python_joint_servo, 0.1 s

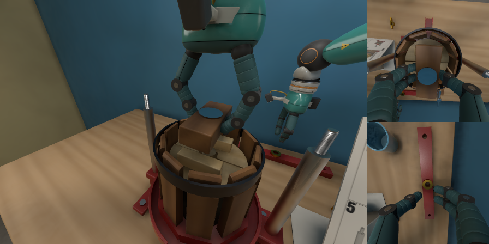R joints 79 55 -85 63 -85 70 -126, 565 -330 102, 0 0 -100, 86 -51 0, 23, tips 0 -20 145, 12 20 147, -12 19 147. L joints 97 29 -72 99 -88 91 150, 381 -40 258, 1 0 -100, 50 86 0, 37, tips 0 27 145, 12 -28 146, -12 -28 147. Torso joints 482. Base. Head 0 28. Camera 199 0 345, 88 0 -47, 0 -100 0
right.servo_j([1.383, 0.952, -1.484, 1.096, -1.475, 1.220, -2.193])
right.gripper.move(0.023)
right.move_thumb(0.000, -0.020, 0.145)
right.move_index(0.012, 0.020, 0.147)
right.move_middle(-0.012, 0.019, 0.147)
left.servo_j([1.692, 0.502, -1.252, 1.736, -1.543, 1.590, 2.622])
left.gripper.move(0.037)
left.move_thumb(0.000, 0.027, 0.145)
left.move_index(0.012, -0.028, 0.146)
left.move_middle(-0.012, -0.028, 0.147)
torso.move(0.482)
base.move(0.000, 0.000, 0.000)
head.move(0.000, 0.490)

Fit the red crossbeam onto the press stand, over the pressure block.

right.servo_j([1.375, 0.945, -1.484, 1.086, -1.477, 1.213, -2.197])
right.gripper.move(0.026)
right.move_thumb(0.000, -0.024, 0.146)
right.move_index(0.012, 0.023, 0.147)
right.move_middle(-0.012, 0.023, 0.147)
left.servo_j([1.687, 0.503, -1.250, 1.735, -1.542, 1.586, 2.618])
left.gripper.move(0.023)
left.move_thumb(0.000, -0.006, 0.130)
left.move_index(0.012, -0.001, 0.137)
left.move_middle(-0.012, -0.001, 0.137)
